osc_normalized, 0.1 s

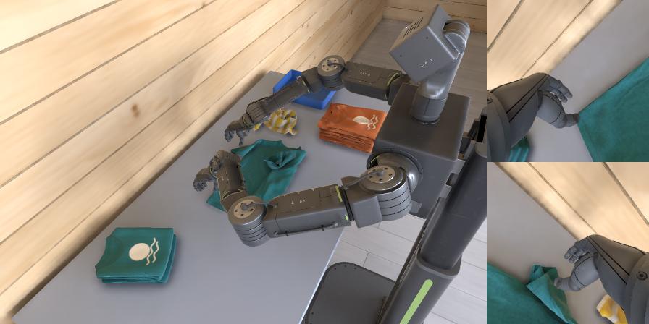R 685 -122 66, 7 0 -100, 100 0 7, 40, tips 13 13 104, 17 66 105, 3 65 105, -10 65 102, -23 68 92. L 634 135 62, 0 0 -100, -100 0 0, 32, tips 12 -17 104, 18 -62 105, 3 -62 105, -10 -62 102, -23 -64 92. Base. Camera 55 787 981, 40 -61 -68, -86 -51 -5

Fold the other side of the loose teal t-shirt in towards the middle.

[0.007, 0.012, -0.024, -0.001, -0.011, -0.002, 0.01, 0.000, 0.000, 0.000, 0.000, 0.000, 0.000, 0.000, 0.000, 0.000, 0.000, 0.000, 0.000, 0.000, 0.000, 0.000, -0.011, 0.005, -0.022, 0.000, 0.000, 0.000, 0.21, 0.000, 0.000, 0.000, 0.000, 0.000, 0.000, 0.000, 0.000, 0.000, 0.000, 0.000, 0.000, 0.000, 0.000, 0.000, 0.000, 0.000, 0.000]
